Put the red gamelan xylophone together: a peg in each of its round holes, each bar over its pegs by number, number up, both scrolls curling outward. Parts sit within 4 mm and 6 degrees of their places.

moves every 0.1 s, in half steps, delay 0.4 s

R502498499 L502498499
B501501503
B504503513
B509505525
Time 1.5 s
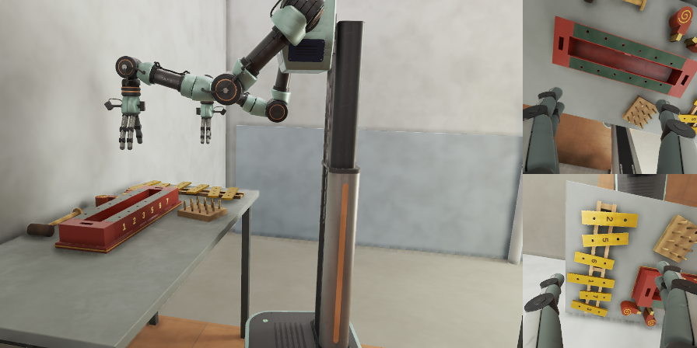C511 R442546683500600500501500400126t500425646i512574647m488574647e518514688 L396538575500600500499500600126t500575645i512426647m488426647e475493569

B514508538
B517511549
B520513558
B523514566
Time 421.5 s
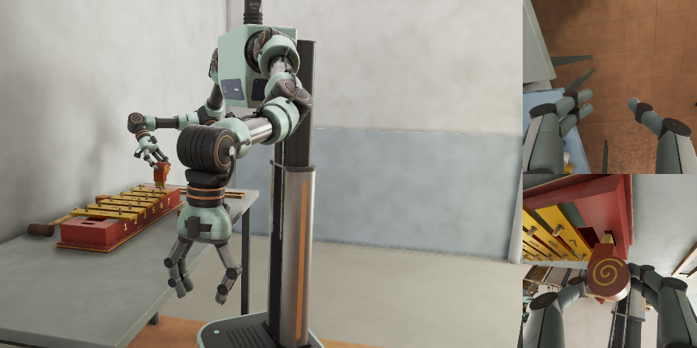C511 R398574651553572456540524588047t500468645i512530647m488535647e442527705 L476577403496600498593503462049t500534646i512468646m488468647e512504474

R504506501
R502508501
hold
Rt500524493m500479495
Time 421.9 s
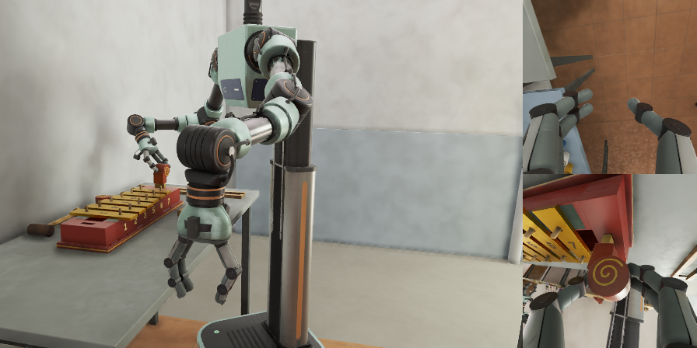C511 R398576651553573456540525588047t500468645i512530647m488535647e442527704 L476576403496600498593503462049t500534646i512468646m488468647e512504474

hold
hold
R503506503
R504510501502502499500
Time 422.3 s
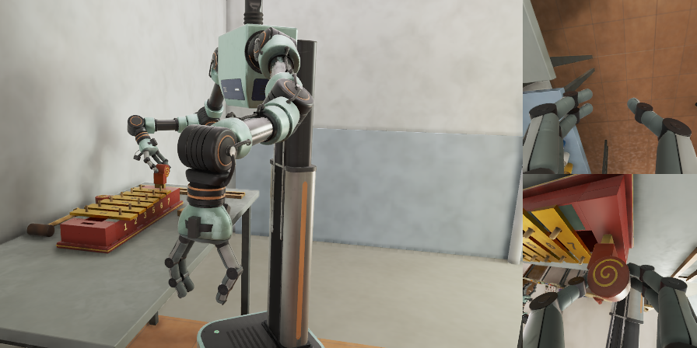C511 R398576651553572456539525588047t500468645i512530647m488535646e442528703 L476577402496600498593503462049t500534646i512468646m488468647e512504474

R504514501
R504516501
R504518501504500499500
R505520504
R505520504t500526492m500480496
hold
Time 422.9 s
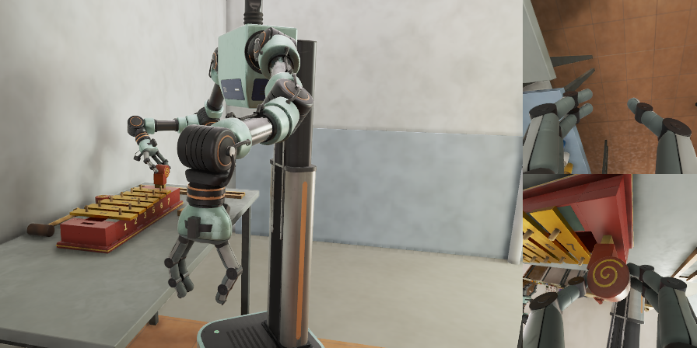C511 R398577651553572456540525588046t500468645i512529646m488534646e442528703 L476577402496600498593503462049t500534646i512468646m488468647e512504474

hold
hold
hold
R505518504
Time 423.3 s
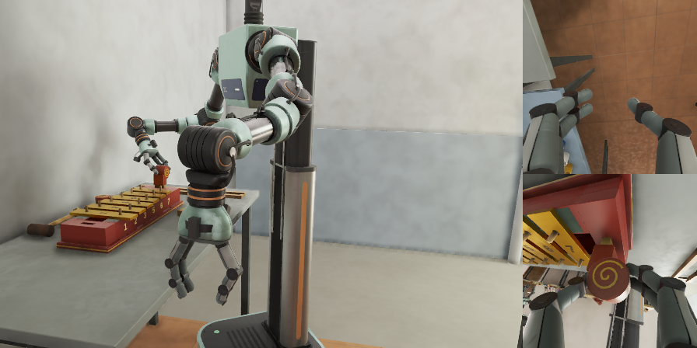C511 R398578651553573457539524589046t500468645i512528646m488534646e442529702 L476577402496600498593503462049t500534646i512468646m488468647e512504474

R505522504
R505524504
R505522504
R505522504
R505520504
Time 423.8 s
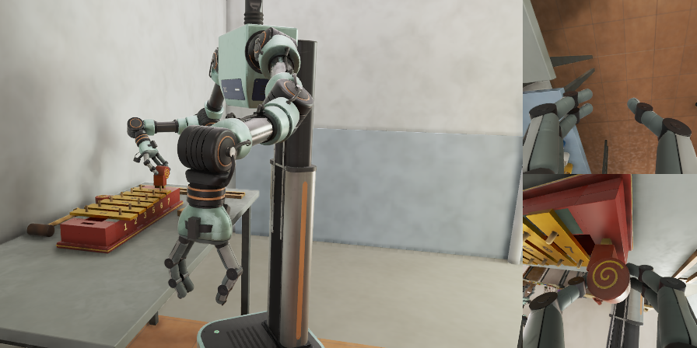C511 R398579651553573457539524589046t500468645i512528646m488534646e442529701 L476577402496600498593503462049t500534646i512468646m488468647e512504474

R505518504
hold
hold
hold
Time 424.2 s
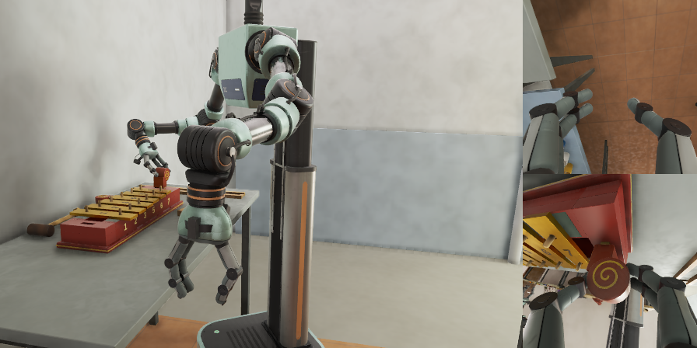C511 R398581651553573457539524589046t500468645i512528646m488534646e442530701 L476577402496600498593503462049t500534646i512468646m488468647e512504474

R505516504
R505520504
R505522504
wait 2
R508514502t500519495i500487497m500485498
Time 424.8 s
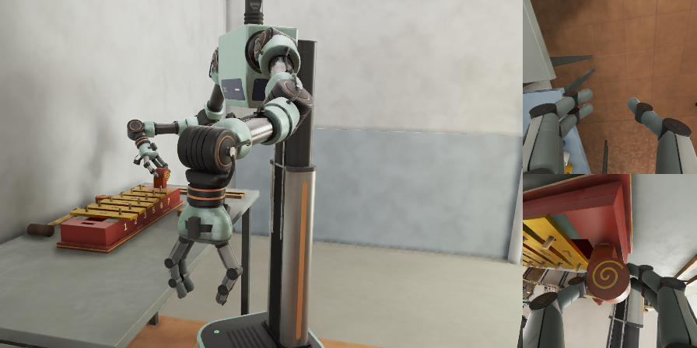C511 R398581651553573457539524589046t500468645i512528646m488534646e442530700 L476577402496600498593503462049t500534646i512468646m488468647e512504474

R508512502t500507499i500496499m500495500
R508508502t500499500i500501500m500501500
R506504502t500498500i500502500m500502500
R506502502t500497500i500503500m500503500
R505496504t500497500i500504500m500504500
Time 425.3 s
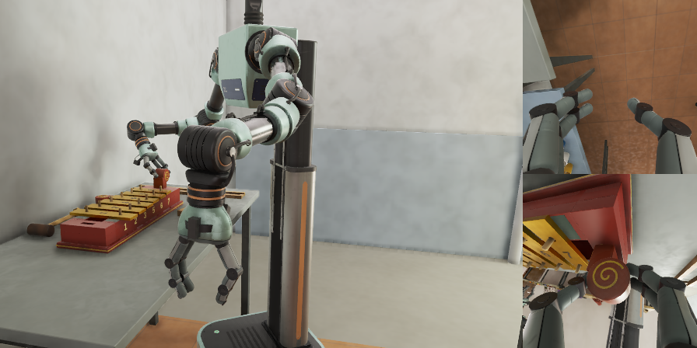C511 R398581651553573457539524589046t500468645i512528646m488534646e442530700 L476577402496600498593503462049t500534646i512468646m488468647e512504474

R497488510t500492500i500511500m500507500
R487478515t500491501m500504500
R480470517t500495501
R480464519t500499500
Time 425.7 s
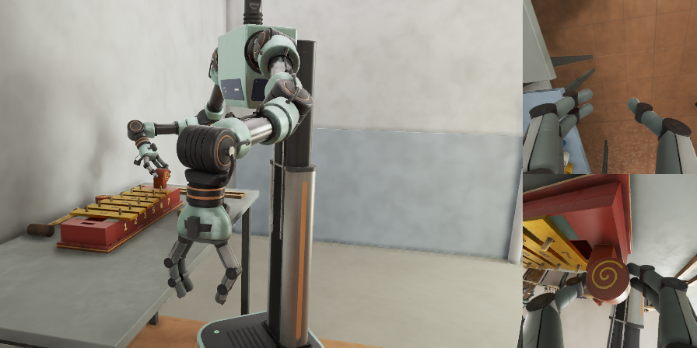C511 R399581651553573457540523589053t500464645i512531646m488537646e443530701 L476577402496600498593503462049t500534646i512468646m488468647e512504474

R483456516t500501500i500501500
R490452512
R496458507
R503468505
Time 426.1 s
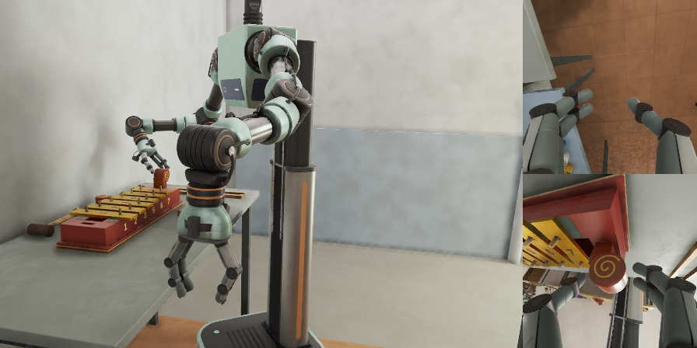C511 R395575654553573457540523589067t500457646i512541646m488541646e440527703 L476576402496600498593503462049t500534646i512468646m488468647e512504474

R520482510
R539494518
R544498519
R543498517
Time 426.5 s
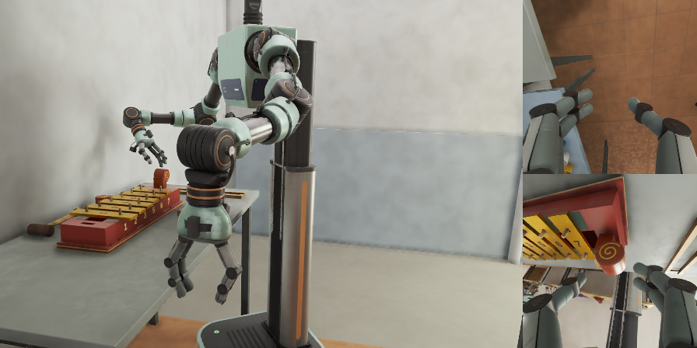C511 R393567656553573457540523589066t500458645i512541646m488541646e437522707 L476576403496600498593503462049t500534646i512468646m488468647e513504474

R526500510
hold
hold
hold
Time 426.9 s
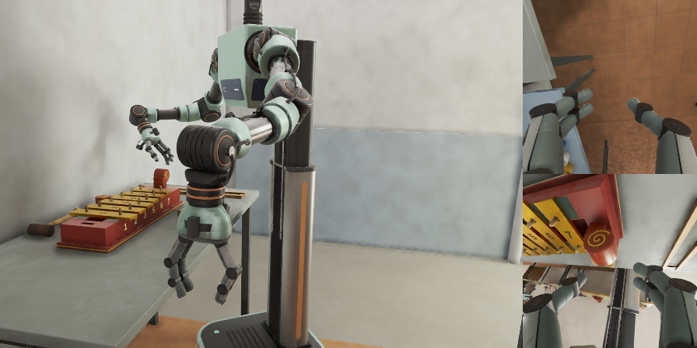C511 R402566659553573457540522589066t500458645i512541646m488541646e442514717 L476576403496600498593503462049t500534646i512468646m488468647e512504474

R501498502
hold
B500500497
B501499490
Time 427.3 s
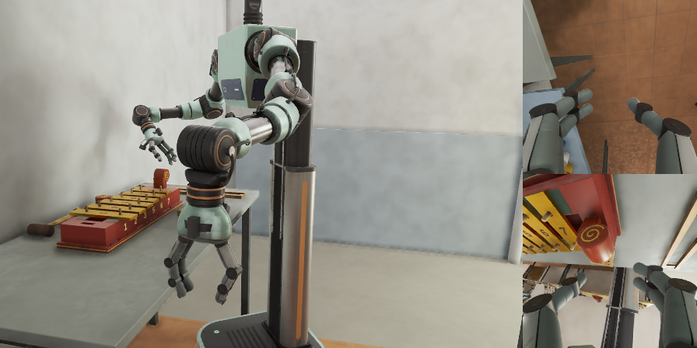C511 R402566659553573457540523589066t500458645i512541646m488541646e443513718 L475577402496600498593503462049t500534646i512468646m488468647e512504474

B502498479
B502496467
B503495455
B503494446
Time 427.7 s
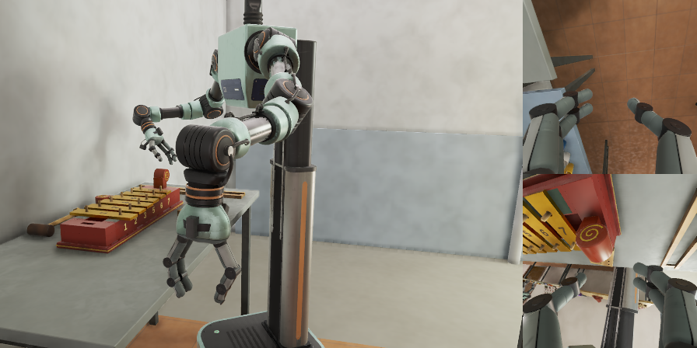C511 R403566661553573457541523588066t500458645i512541646m488541646e444513719 L473577403496600498592503461049t500534646i512468646m488468647e511504474

B504493438
B504492432
B505492427
B505491421
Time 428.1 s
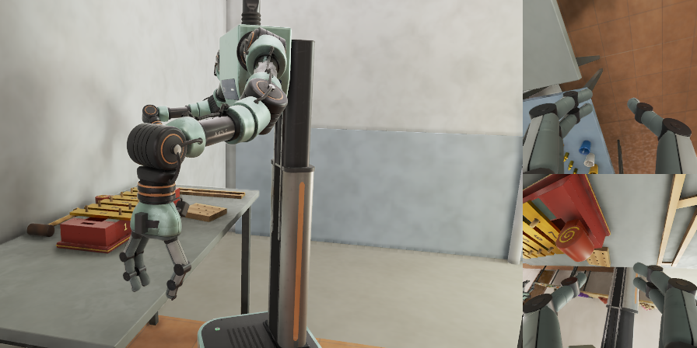C511 R409566674547573450552523582066t500458645i512541646m488541646e457513727 L446577410496600499587503450049t500534646i512468646m488468647e492504476

B505491420
B505491419
B505492423
B504492425
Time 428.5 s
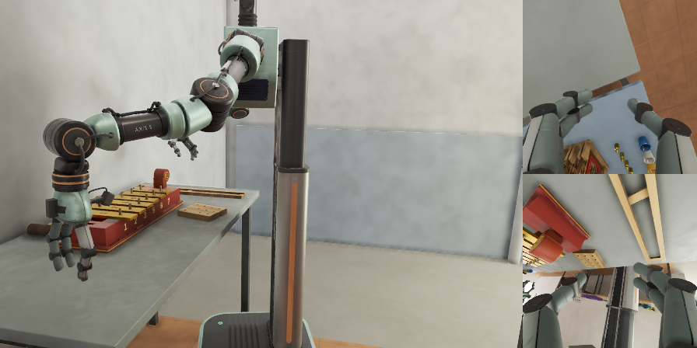C511 R422566696535573441568523569066t500458645i512541646m488541646e480513737 L402577429496600499574503433049t500534646i512468646m488468647e461504484

B504492431
B504493436
B504494445
B503495456
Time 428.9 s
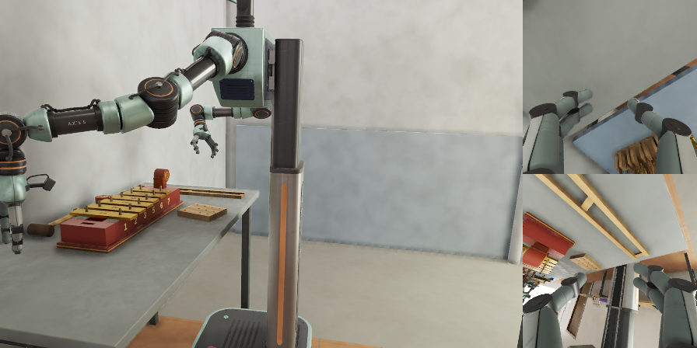C511 R441566715521573435582523552066t500458645i512541646m488541646e508513742 L361576460496600500557502418049t500534646i512468646m488468647e431504499

B502496466
B501498477
B501499489
hold
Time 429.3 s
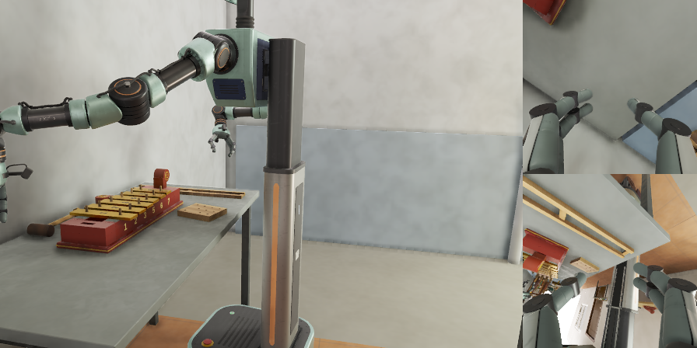C511 R458566726510573432590523537066t500458645i512541646m488541646e528513741 L336576488496600501542502409049t500534646i512468646m488468647e412504515

hold
hold
hold
hold
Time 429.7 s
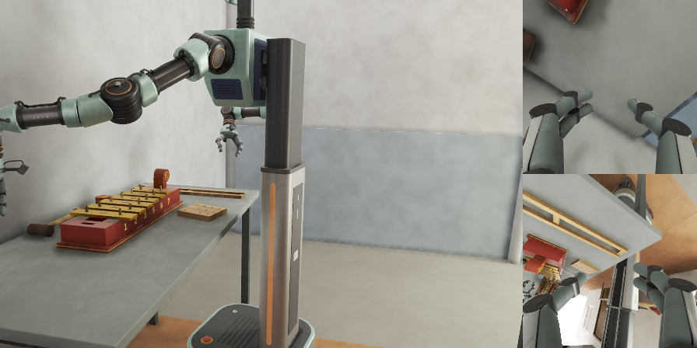C511 R463566728507573432591523533066t500458645i512541646m488541646e533513740 L330576496496600501538503407049t500534646i512468646m488468647e407504520

L504498514500492500500t500506500i500494500m500494500
L505498531501482498500t500509500i500490500m500490500
L508500550503472497500
L509500567506462495500
L510502584506452495500
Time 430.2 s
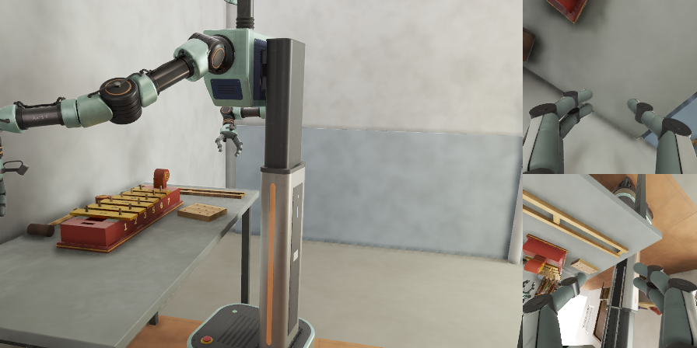C511 R463566728507573432591523533066t500458645i512541646m488541646e533513740 L330576496496600501538503408049t500534646i512468646m488468647e408504519

L510502593506448495500
L511502597506444493500
L511502597506444493500
L511502595506444493500
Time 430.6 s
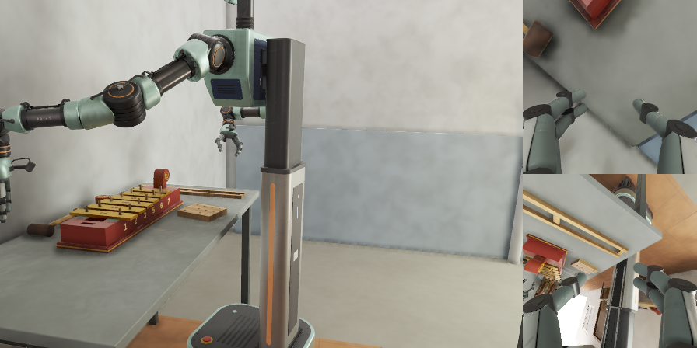C511 R463566728507573432591523533066t500458645i512541646m488541646e533513740 L332577508498600503559503419067t500542646i512458646m488459647e411507519

L513504598506444493500
L511502595506444493500
L511502595506444493500
L511502595506444493500
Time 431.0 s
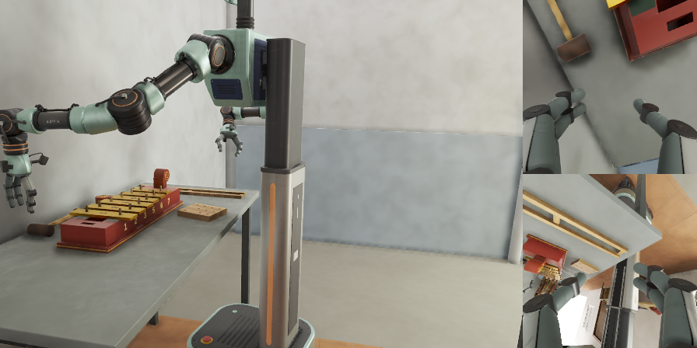C511 R463566728507573432591523533066t500458645i512541646m488541646e533513740 L334578529501600506586502449067t500542646i512458646m488458647e413513522

L509502595506444495500
L509502597506444495500
L511502597506444493500
L513502596506444493500
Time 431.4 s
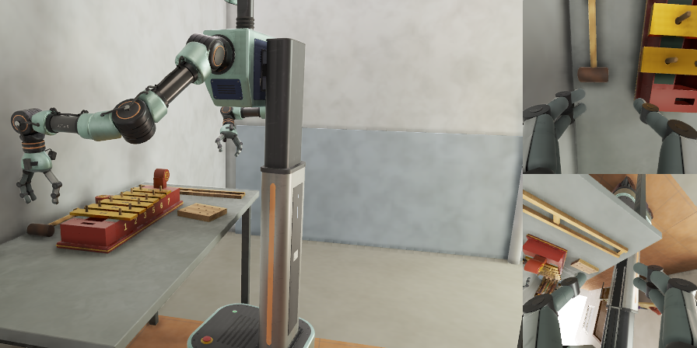C511 R463566728507573432591523533066t500458645i512541646m488541646e533513740 L336579550502599511599499488067t500542646i512458646m488458647e413520530

L512504593506446493500
L511504595506444493500
L511502595506444495500
L511502595506446495500
